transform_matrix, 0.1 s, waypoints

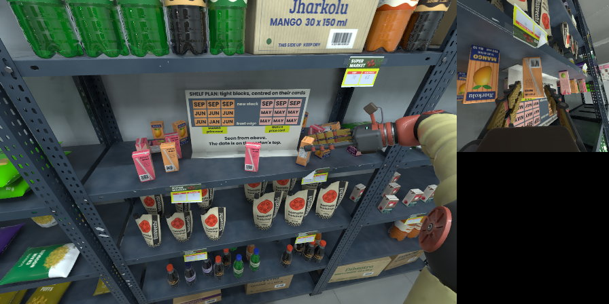R 548 -203 87, 62 65 -44, -72 69 1, 54. Base. Head -10 32. Camera 63 173 397, 83 -15 -53, -17 -98 0
matrix: -0.314 -0.720 0.619 0.548 -0.308 0.694 0.651 -0.203 -0.898 0.014 -0.440 0.087; gripper: 0.054
base: 0.000 0.000 0.000
head: -0.174 0.559

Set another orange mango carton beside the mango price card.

matrix: -0.310 -0.722 0.619 0.548 -0.311 0.692 0.651 -0.203 -0.898 0.009 -0.439 0.087; gripper: 0.058
head: -0.176 0.561
